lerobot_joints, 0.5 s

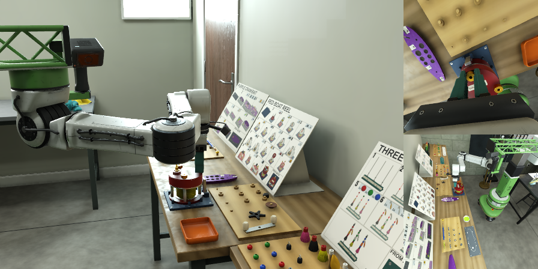R joints 46 88 -86 124 91 -95 -81, 784 54 111, 0 0 -100, -37 -93 0, 19. Torso joints 318. Base. Camera 372 -1070 564, 34 90 -27, 94 -35 -1
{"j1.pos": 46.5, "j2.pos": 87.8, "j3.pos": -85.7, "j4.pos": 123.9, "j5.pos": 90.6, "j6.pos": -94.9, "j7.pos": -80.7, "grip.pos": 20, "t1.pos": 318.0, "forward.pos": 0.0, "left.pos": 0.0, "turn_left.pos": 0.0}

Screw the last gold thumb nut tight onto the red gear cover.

{"j1.pos": 46.6, "j2.pos": 87.7, "j3.pos": -86.1, "j4.pos": 124.0, "j5.pos": 90.4, "j6.pos": -94.5, "j7.pos": -14.6, "grip.pos": 0, "t1.pos": 320.4, "forward.pos": -0.1, "left.pos": 0.0, "turn_left.pos": 0.0}
